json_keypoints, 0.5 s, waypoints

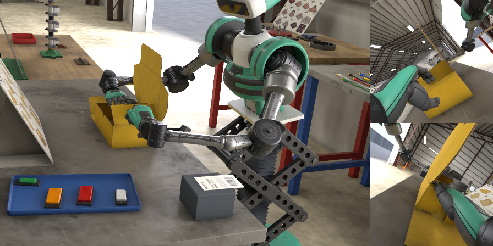R 506 -99 10, -12 56 -82, 10 83 56, 27, tips 50 106 74, 27 143 97, 4 153 102, -17 145 97, -40 123 85. L 534 163 84, 2 -74 -68, -1 68 -74, 45, tips 15 -17 125, 23 -77 125, 6 -77 125, -10 -40 66, -21 -39 60. Base. Camera 1019 1712 688, -36 -87 -34, -93 35 9
{"right": {"points": [519.9, -166.1, 108.5, 503.7, -118.1, -2.8, 508.2, -79.0, 23.4], "thumb": [50.1, 105.8, 74.2], "index": [26.7, 143.2, 96.7], "middle": [4.2, 153.0, 102.3], "ring": [-17.3, 144.6, 97.4], "little": [-39.6, 122.8, 85.3]}, "left": {"points": [531.8, 251.3, 165.2, 534.1, 184.8, 60.2, 534.5, 140.9, 108.1], "thumb": [15.0, -16.7, 124.6], "index": [23.5, -76.6, 125.2], "middle": [6.2, -76.7, 124.8], "ring": [-9.9, -40.2, 65.9], "little": [-21.3, -38.7, 59.7]}, "base": [0.0, 0.0, 0.000]}

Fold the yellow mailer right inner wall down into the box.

{"right": {"points": [524.5, -164.9, 94.1, 504.1, -119.7, -18.1, 509.9, -77.3, 9.4], "thumb": [51.1, 102.7, 77.7], "index": [26.6, 143.4, 96.6], "middle": [4.2, 153.1, 102.2], "ring": [-17.2, 144.0, 98.2], "little": [-41.2, 120.6, 86.8]}, "left": {"points": [535.8, 187.4, 188.3, 537.3, 163.2, 66.3, 538.5, 104.5, 95.7], "thumb": [15.1, -16.4, 124.6], "index": [24.3, -77.2, 125.2], "middle": [6.2, -77.7, 124.9], "ring": [-9.9, -40.3, 65.9], "little": [-20.4, -38.7, 59.8]}, "base": [0.0, -0.1, 0.000]}
